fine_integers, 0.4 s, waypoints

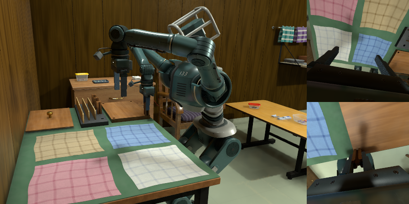R 266 -83 65, 0 0 -100, 3 -100 0, 23. L 483 251 246, 0 0 -100, 0 -100 0, 110. Base. Camera 684 1186 458, -33 -91 -26, -94 33 2
26577,-8291,6475,-31391,-507,36,2346,48305,25090,24632,31412,29,2,11000,0,0,0

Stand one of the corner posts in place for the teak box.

26578,-8291,6174,-31391,-508,35,0,48308,25099,24610,31414,34,3,11000,-22,-25,0
